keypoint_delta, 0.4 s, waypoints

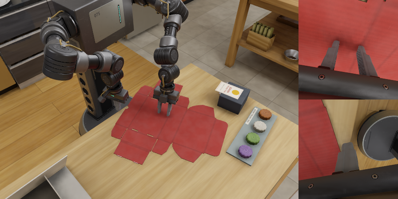R -180 908 810, 0 100 0, -91 0 41, 0. L 41 917 785, -11 97 -23, 91 0 -41, 36. Base. Camera 938, -2 73 69, 100 3 0

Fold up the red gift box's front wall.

R499500501505499498497499502 L500515500501500500501500500 B500500500
